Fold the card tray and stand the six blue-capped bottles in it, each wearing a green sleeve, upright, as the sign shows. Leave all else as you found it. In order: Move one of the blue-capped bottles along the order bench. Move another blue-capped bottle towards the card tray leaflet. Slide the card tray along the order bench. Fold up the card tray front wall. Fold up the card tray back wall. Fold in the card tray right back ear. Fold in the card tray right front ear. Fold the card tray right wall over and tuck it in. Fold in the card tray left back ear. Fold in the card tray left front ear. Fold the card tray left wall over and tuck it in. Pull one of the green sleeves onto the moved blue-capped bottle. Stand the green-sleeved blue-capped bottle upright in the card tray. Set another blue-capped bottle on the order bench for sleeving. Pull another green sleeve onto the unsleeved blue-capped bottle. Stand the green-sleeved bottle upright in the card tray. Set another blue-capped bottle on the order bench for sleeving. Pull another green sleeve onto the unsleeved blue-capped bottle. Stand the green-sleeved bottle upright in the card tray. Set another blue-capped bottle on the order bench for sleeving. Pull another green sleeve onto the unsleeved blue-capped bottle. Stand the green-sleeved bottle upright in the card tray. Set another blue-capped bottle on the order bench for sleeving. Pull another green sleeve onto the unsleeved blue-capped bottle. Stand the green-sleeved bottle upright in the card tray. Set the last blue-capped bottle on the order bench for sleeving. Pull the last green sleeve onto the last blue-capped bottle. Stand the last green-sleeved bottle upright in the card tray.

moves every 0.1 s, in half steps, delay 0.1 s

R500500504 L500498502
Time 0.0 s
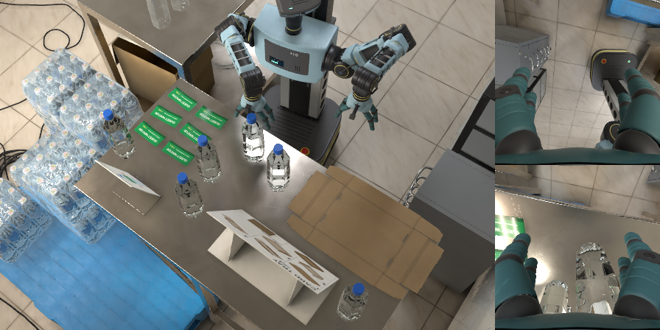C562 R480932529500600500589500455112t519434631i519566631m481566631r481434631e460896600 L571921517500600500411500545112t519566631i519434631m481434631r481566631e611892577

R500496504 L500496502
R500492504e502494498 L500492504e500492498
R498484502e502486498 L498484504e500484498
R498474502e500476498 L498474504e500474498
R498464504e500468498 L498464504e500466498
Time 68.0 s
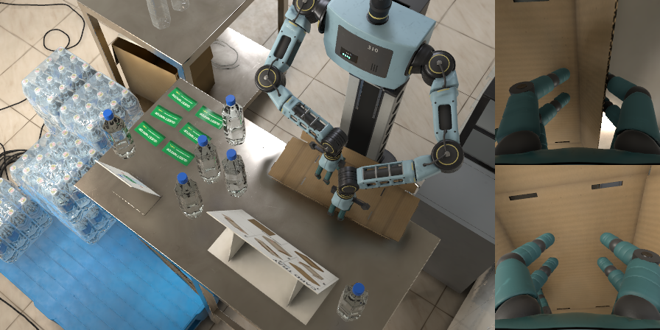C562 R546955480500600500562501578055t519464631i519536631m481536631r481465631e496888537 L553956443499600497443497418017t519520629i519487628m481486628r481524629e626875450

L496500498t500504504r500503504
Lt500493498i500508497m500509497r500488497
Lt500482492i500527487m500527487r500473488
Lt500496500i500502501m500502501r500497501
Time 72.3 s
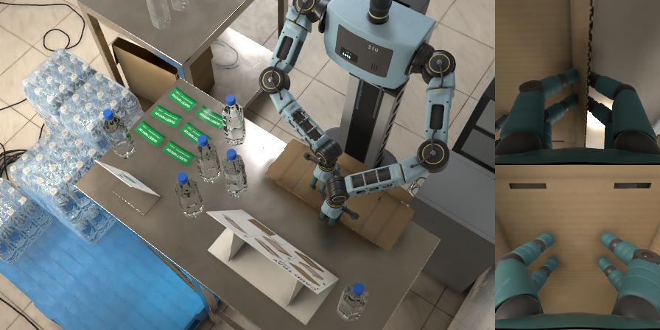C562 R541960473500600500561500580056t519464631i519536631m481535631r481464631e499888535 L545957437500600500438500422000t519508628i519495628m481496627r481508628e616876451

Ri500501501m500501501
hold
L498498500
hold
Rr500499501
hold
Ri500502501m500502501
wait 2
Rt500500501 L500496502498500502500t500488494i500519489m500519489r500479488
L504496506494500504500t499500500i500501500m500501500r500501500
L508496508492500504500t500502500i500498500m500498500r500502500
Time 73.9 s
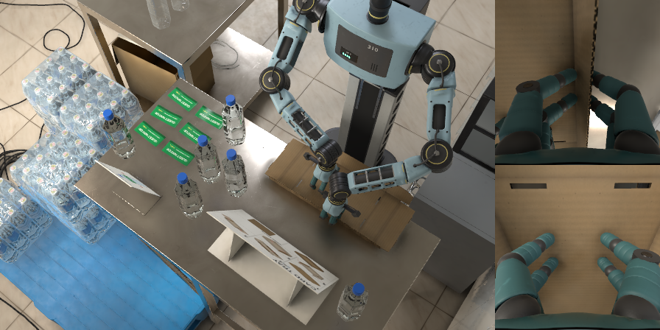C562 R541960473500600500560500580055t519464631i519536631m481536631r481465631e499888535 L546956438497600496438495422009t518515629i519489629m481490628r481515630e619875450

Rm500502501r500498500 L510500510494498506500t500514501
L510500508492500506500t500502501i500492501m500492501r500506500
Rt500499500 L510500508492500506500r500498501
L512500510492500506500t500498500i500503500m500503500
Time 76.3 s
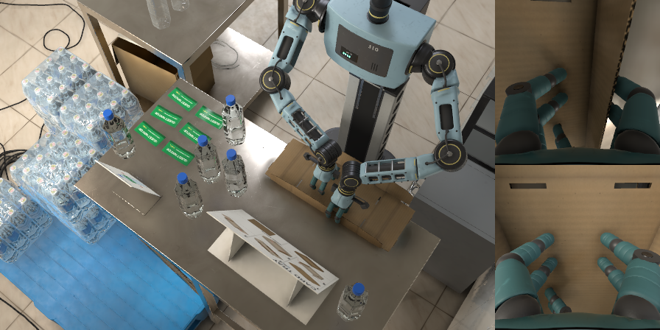C562 R541960473500600500560500580056t519464631i519536631m481536631r481463631e499888535 L551959443487598483441479422037t518532631i519479630m481479630r481532631e629876450

L504504504502500498500t500499500i500500499m500501500r500499500
L504502506504500496500t500502500i500498500m500498500r500502500
Rt500499501r500502500 L504498506t500504500i500495500m500495500r500504500
Rm500503501 L504494506504500496500t500509500i500481501m500481501r500509500
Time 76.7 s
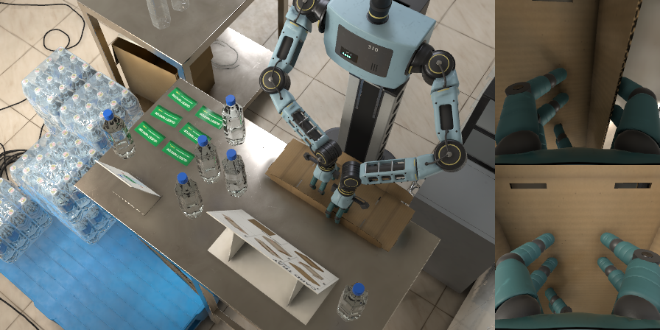C562 R541960473500600500560500580056t519464631i519536631m481536631r481464631e499888535 L551959443488598484440480422042t518536631i519478630m481479630r481536631e628876450

L504492506504500496500t500516499i500472500m500470500r500516499
L504490504504500496500t500516499i500474500m500469499r500516499
L502490504504500496500t500512499i500479499m500474498r500513499e496490496
L502490504t500501500i500494500m500487498r500507499e496490496
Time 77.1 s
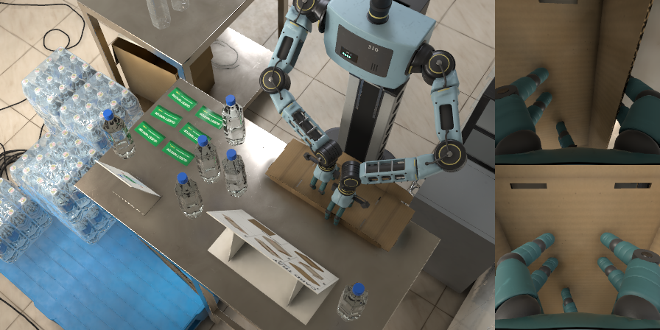C562 R541960473500600500560500580056t519464631i519536631m481536631r481464631e499888535 L552958444490599486440483422082t518552631i519453631m481452630r481552631e628876450

Rt500498500 L502492504504500498500t500494501i500508501m500508501r500494501
L502498504t500481501i500530499m500532500r500472500
L504504504t500469498i500547491m500551493r500452494
Rr500500501 L504512504t500468495i500546485m500549486r500451489
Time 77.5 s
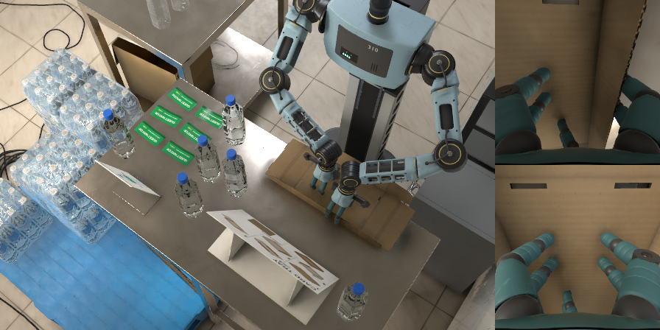C562 R541960473500600500560500580056t519464631i519536631m481536631r481465631e499888535 L552957444491599488440485421060t518542632i519466631m481463631r481542632e628875450

L504518506t500484498i500522493m500524493r500472494
L504520508t500482495i500514495m500515495r500473490
Ri500501501m500501501r500498501 L502520508t500492499i500499504m500499504r500487496
Rm500500501 L502518508t500497501i500494506m500494506r500493499
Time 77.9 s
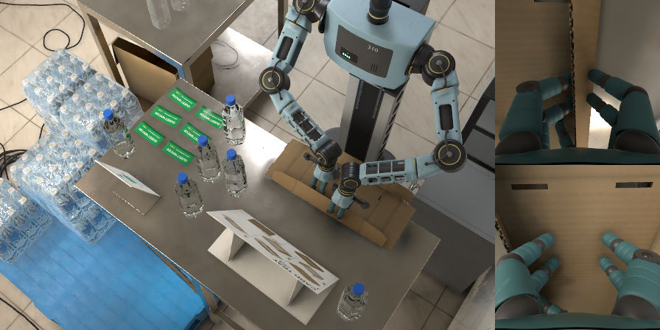C562 R541960473500600500560500580057t519464631i519538631m481538631r481466631e499888535 L552958444490599488440484421004t518518628i519498622m481498622r481519629e628875450

Ri500500501r500497501 Lt500501502i500492505m500491506r500498501
Rr500497500 Lt500502501i500491504m500490504r500499501
Lt500502501i500492503m500492503r500500501
Rm500501500 Lt500502501i500493502m500493502r500501501
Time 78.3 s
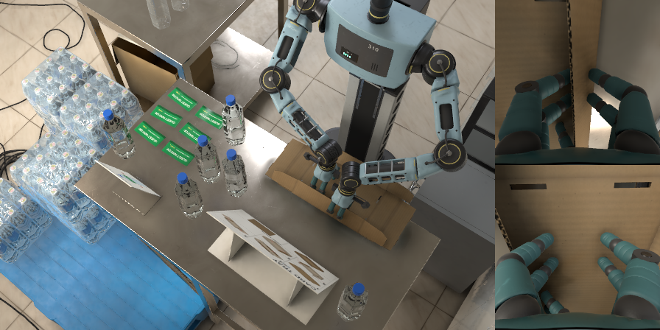C562 R541960473500600500560500580057t519463631i519536631m481536632r481465631e499888535 L552959444490599487440484421016t519521630i519489629m481488629r481522630e628876450

Rr500497500
Lt500501500i500496501m500496501r500500501
Ri500501500m500501500 Li500497501
Rm500499500 Lm500497501r500499500
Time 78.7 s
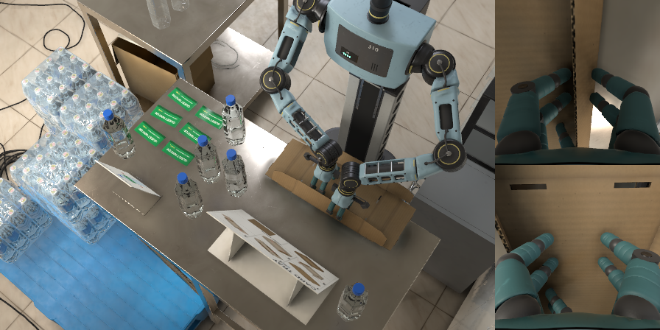C562 R541960473500600500560500580057t518463631i519536631m481537631r481465631e500888535 L552959444490599487440484421024t519525631i519484630m481483630r481525631e628876450

Rm500499500 Lt500499501i500498501
L504510504t500499500
Rt500500501r500496501 Lm500498500r500497500
hold
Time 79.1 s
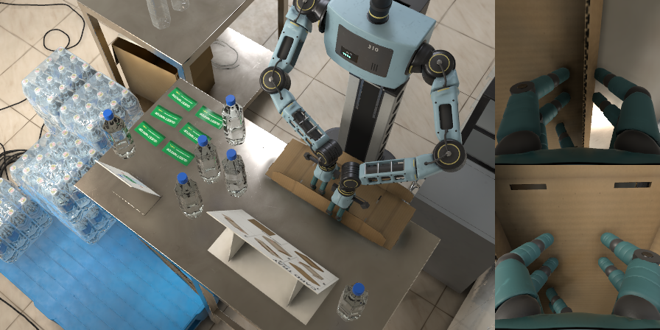C562 R541960473500600500560500580057t518463631i519536631m481537631r481465631e499888535 L552959444490599487440484422029t519527631i519483631m481482631r481528631e628876450

Lt500497500i500498500m500497500
hold
Ri500500501
Rr500496500 Lm500499501
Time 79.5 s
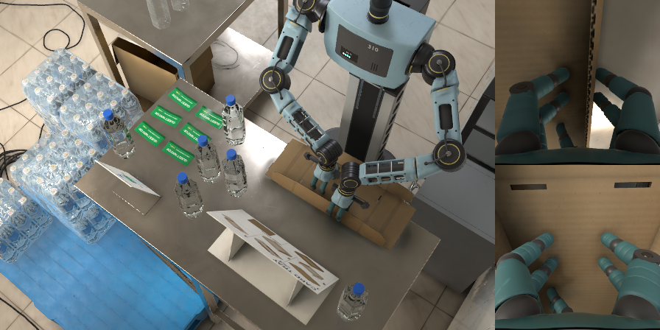C562 R541960473500600500560501580057t518463631i519537631m481537631r481464631e499888535 L552959444490599487440484422030t519528631i519482630m481481630r481529631e628876450

hold
R496516502m500498501
R498492502t500501500
R496464502500504500500t500505499i500495500m500494500r500503500
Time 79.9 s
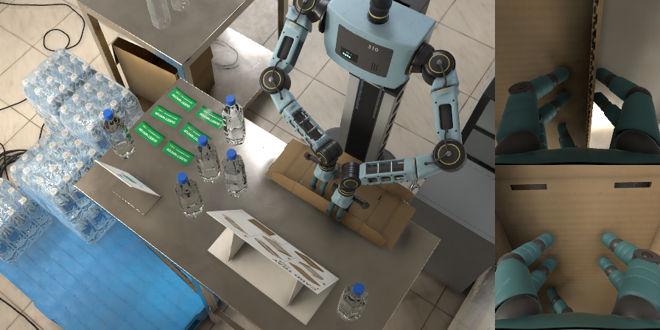C562 R541960473500600500560500580057t518464631i519537631m481537631r481462631e499888535 L552959444490599488440484422031t519529631i519481630m481481630r481529631e628876450

R492440502502518500500t500505500m500495500e480474496
R488420500504534500500t500505500i500495500m500495500r500505500
R472416498508554500500t500505500i500495500m500495500r500505500
R450416494512568502500t500505500i500495500m500495500r500505500
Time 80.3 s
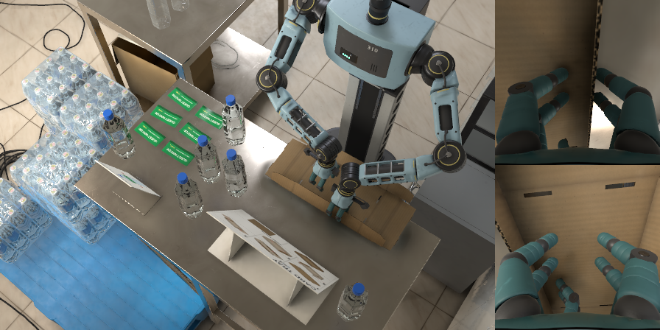C562 R540952473500600501568499573047t518469631i519532631m481532631r481465631e497886535 L552959444490599488440485421032t519529631i519481631m481480631r481529631e628876450

R422424490516580502500t500505500i500495500m500495500r500505500
R398436488518590502500t500505500i500494500m500494500r500505500
R378456484518596502500t500505500i500494500m500494500r500505500
R366474484518600502500t500505500i500494500m500494500r500505500
